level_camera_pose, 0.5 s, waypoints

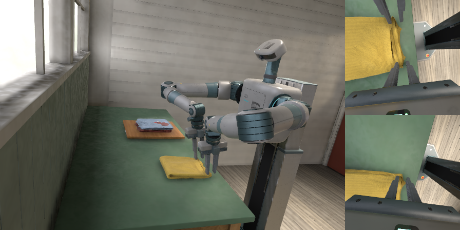R 216 557 1191, 19 98 -5, 95 -17 27, 26. L 258 557 1044, 13 98 15, 95 -17 27, 26. Base. Camera 590, 3 28 96, 99 -12 0
R554639548519598495595483527026 L565639511513598515595483527026 B500500500

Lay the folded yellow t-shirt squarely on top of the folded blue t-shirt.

R555637549522597496594480527030 L566637511517597516594479527033
